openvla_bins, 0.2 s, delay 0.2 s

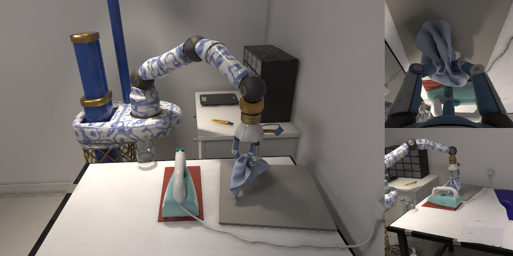R 183 111 863, 3 90 44, -59 38 -72, 9, tips 0 -14 145, 10 6 145, -10 4 145. Camera 618, -4 -89 -45

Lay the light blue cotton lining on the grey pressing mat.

141 138 132 128 128 128 0 128 128 128 128 128 128 128 128 128
